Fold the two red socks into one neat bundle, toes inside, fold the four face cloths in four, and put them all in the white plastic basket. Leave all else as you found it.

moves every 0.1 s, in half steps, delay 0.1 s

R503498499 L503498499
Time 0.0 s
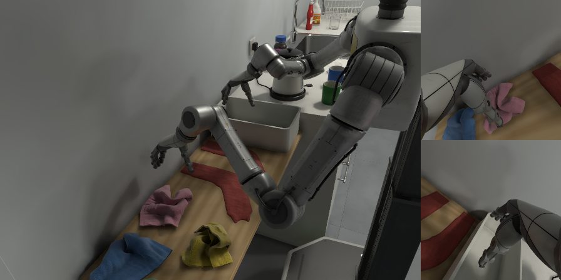C533 R520653559500600500408500538104t509490633i525612635m507613635r489613631e606634605 L460662468500600500592500462104t509510633i525388635m506387635r489387631e539657408

R503500499 L503500499
Re503496499 Le502494501
Re506490497 Le507486499
Re509484496 Le510480499
Re512480495 Le513476498
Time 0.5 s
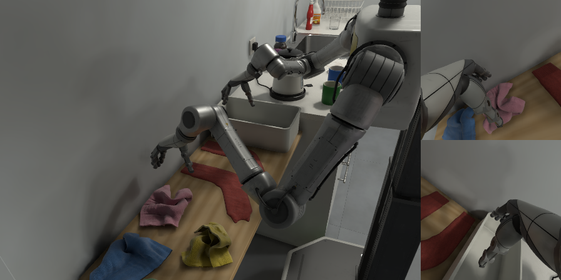C533 R520653559500600500408500538104t509490633i525612635m507613635r489613631e607632604 L460662468500600500592500462104t509510633i525388635m506387635r489387631e540655408

Re515478494 Le515472497
Re516474493 Le517468498
Re516472493 Le519468499
Re516472493 Le516466500
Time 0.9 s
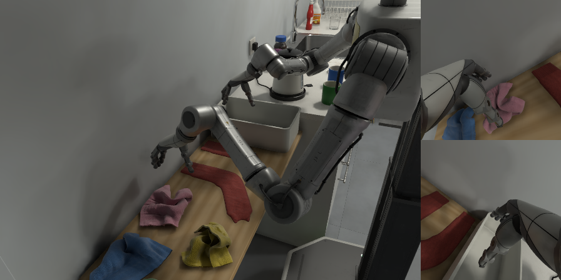C533 R520653559500600500408500538104t509490633i525612635m507613635r489613631e610627603 L460662468500600500592500462104t509510633i525388635m506387635r489387631e544649407

Re514474492 Le514468499
Re511476492 Le513470501
Re510478494 Le511474501
R501498498e507482495 L501498498e506478501
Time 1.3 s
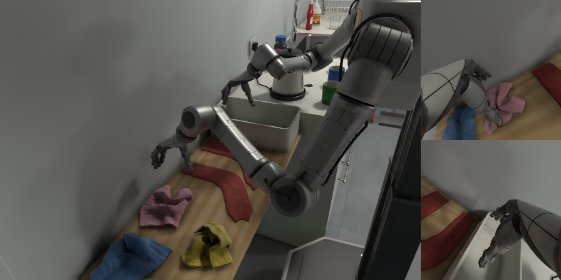C533 R520653559500600500408500538104t509490633i525612635m507613635r489613631e613622601 L460663468500600500592500462104t509510633i525388635m506387635r489387631e547643407

Re505486496 L501496498e504484500
R501496498 Le502490501
L503498499
hold
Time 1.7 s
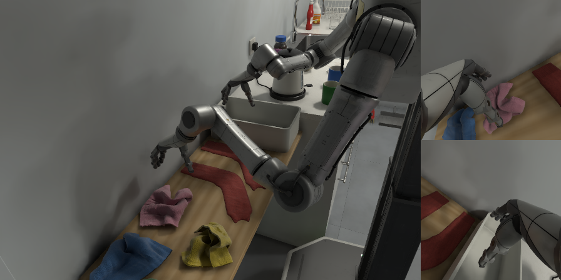C533 R520653559500600500408500538104t509490633i525612635m507613635r489613631e614620601 L460662468500600500592500462104t509510633i525388635m506387635r489387631e548641407

R503498499
hold
hold
R497498494t500503501i500497501m500497500r500497500 L512500500500504500500t500497501i500503501m500503500r500503500
R492498489t500506502m500498500r500494500 L522502501500510500500t500494502m500502500r500506500
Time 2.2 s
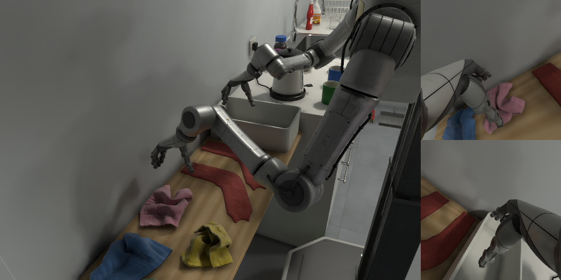C533 R520653559500600500408500538104t509490633i525612635m507613635r489613631e614620601 L460662468500600500592500462104t509510633i525388635m506387635r489387631e548641407

R487498482t500501500i500499500m500499500r500499500 L533506502500514500500t500499500i500501500m500501500r500501500
R482500479500502500500t500502500i500498500m500497500r500498500 L542508503500518500500t500498500i500503500m500503500r500502500
R478502474t501504500i500495500m500493500r500496500 L553514504500522500500t501496500i500505500m500507500r500504500
R474502472t501508500i500494499m500490500r500491500 L556514506502524501500t501492500i500506499m500510500r500509500
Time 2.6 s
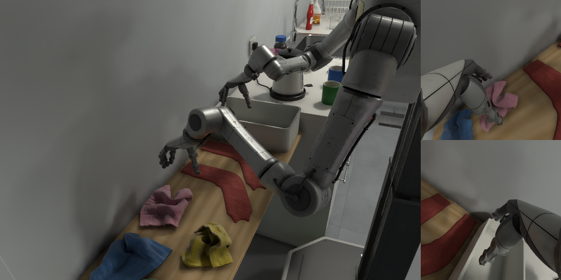C533 R515654555500600500408501539095t509495634i524604637m506608635r489608631e609622597 L469665469500600500586500450094t509505634i524397637m506392635r489392631e553642402

R476504473502502501500t502510500m500489500r500490500 L558516507502524501500t502490500m500511500r500511500
R477504476t502509500m500489500r500489500 L559516509501526498500t502491500m500511500r500511500
R478508479499502502500t502510500i500497499m500489500r500489500 L557516508501524498500t502490500i500503499m500511500r500511500
R478508481t502510500i500493500m500489500r500489500 L556514510500524500500t502490500i500507500m500511500r500511500
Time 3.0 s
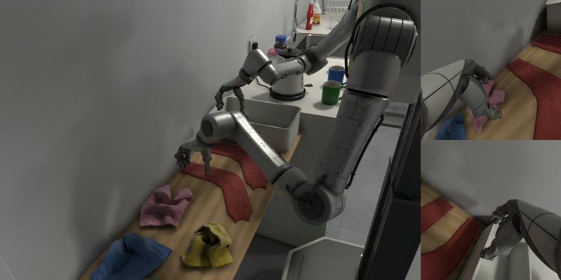C533 R510655550500600500408500540074t511507634i525600636m506594635r489594631e602624592 L481668471500600500576500435074t511493634i525400636m506406635r489406631e560642395

R481508485500502500500t502510500i500490500m500489500r500489500 L555516512500524500500t502490500i500510500m500511500r500511500
R482508488t502510500i500489500m500489500r500489500 L557516513501524498500t502490500i500511500m500511500r500511500
R482510490t502510500i500490500m500495500r500495500 L557516513501522498500t502491500i500510500m500505500r500505500
R484512496t500502500i500490500m500495500r500495500 L556516515500522500500t500498500i500511500m500505500r500505500
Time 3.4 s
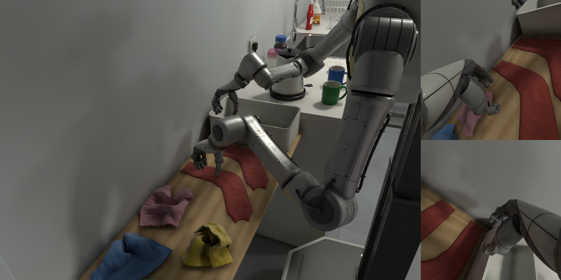C533 R505657547501600500409500541049t513519634i524587636m506581635r489582631e598625589 L492672473500600500564500423048t513481634i524413636m506419635r489418631e564642391

R488516498499502502500t500502500i500495500e489500494 L555516516500522500500t500498500i500505500m500502500
R487520499t500502500i500495500m500498500 L557516520501524498500t500498500i500505500
R486522501500502500500t500506499i500497499m500499499 L561516522501524498500t500494499i500503499m500502499
R486526501500502500500t500501500i500498500m501500500 L563516523500524500500t500499500i500502500m500501500
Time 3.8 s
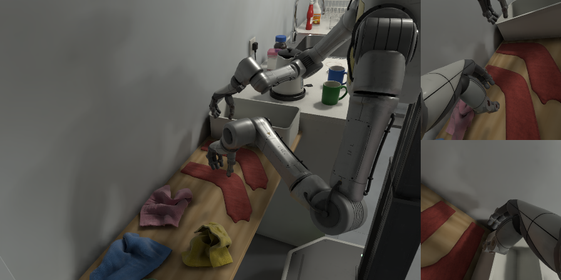C533 R502661547500600500409500542042t514522634i524580636m506579635r489579631e597625588 L503675477500600500552500414042t514479634i524420636m506421635r489421631e567642388

R486532501t500502500i500498500m500499500 L563518526500524500500t500499500i500502500
R487536502501502503500t500499500i500499500m500500501 L562518527500524500500i501500500
R487538502 L561516527501524498500m500499500
R487540502500502500500t500499500 L557518525501522498500
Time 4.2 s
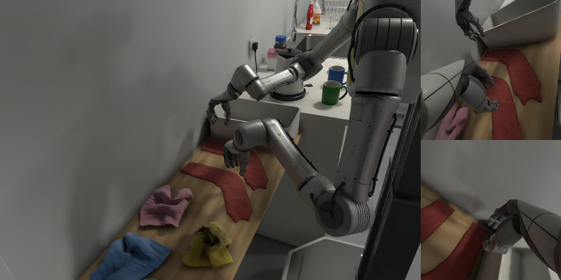C533 R499669548500600500410500543039t514523634i524578635m507578636r489579631e596627585 L517680483500600500534500406039t514477634i525422635m506422635r489421631e570642386

R490544501500502500500e495506488 L552520522501520498500
R491544500e497506489 L546522521500518500500
R493544501e498508487 L539522517500514500500i499500500
R495546502500502500500e501510485 L532524513500512500500
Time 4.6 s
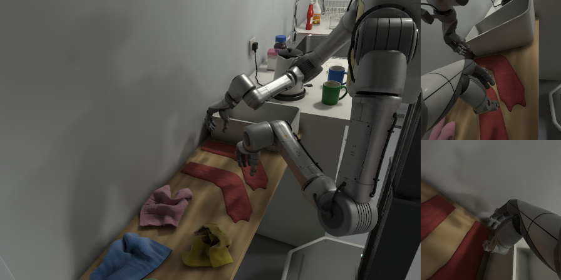C533 R496679548500600500410500544039t514523634i524578635m507578636r489579631e596629582 L526684487500600500522500402039t514477634i525421635m506421635r489421631e572643387

R498548504e501510485 L525528509501510498500
R499550502e503510486 L519532506501508498500
R500550500e503510486 L514534503500504500500
R502546501 L510534503
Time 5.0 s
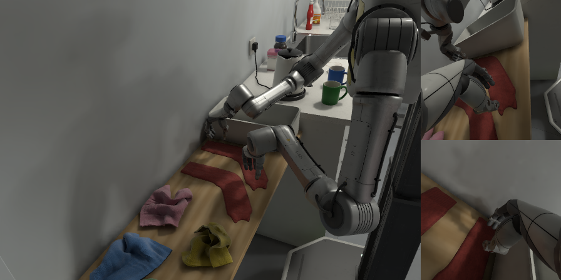C533 R495690548501600500410501545039t514523634i524578635m507578636r489579631e596631579 L531691489500600500516500401040t514477634i524421635m506421635r489421631e573643387

R502536501 L508528502500502500500
R502526501 L506518501
R503514499 L503510499
hold
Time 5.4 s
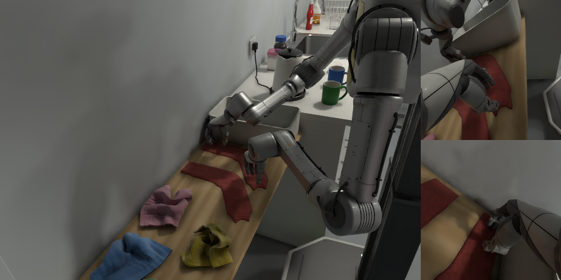C533 R495696549501600500410500545039t514523634i524578635m507578636r489579631e597632577 L531696489500600500515500401040t514477634i524421635m506421635r489421631e574644388

hold
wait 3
R502496501 L503496499
hold
hold
